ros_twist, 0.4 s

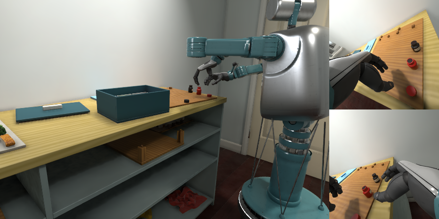R 508 134 878, -4 90 -44, 100 4 0, 48, tips 15 15 124, 21 78 126, 4 78 125. L 434 273 895, 1 1 -100, -62 -78 -1, 40, tips 15 -19 124, 24 -74 125, 7 -74 125. Base. Camera -435 1174 1068, 78 -56 -27, -58 -81 2

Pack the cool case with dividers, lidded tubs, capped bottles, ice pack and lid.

right_twist: {linear: {x: 0.000, y: 0.000, z: 0.000}, angular: {x: 0.00, y: 0.00, z: 0.00}}
right_gripper: {position: 0.048}
right_thumb: {thumb_x: 0.000, thumb_y: 0.000, thumb_z: 0.000}
right_index: {index_x: 0.000, index_y: 0.000, index_z: 0.000}
right_middle: {middle_x: 0.000, middle_y: 0.000, middle_z: 0.000}
left_twist: {linear: {x: -0.025, y: -0.106, z: -0.069}, angular: {x: 0.00, y: 0.00, z: 0.01}}
left_gripper: {position: 0.040}
left_thumb: {thumb_x: 0.000, thumb_y: 0.000, thumb_z: 0.000}
left_index: {index_x: 0.000, index_y: 0.000, index_z: 0.000}
left_middle: {middle_x: 0.000, middle_y: 0.000, middle_z: 0.000}
cmd_vel: {linear: {x: 0.000, y: 0.000}, angular: {z: 0.000}}
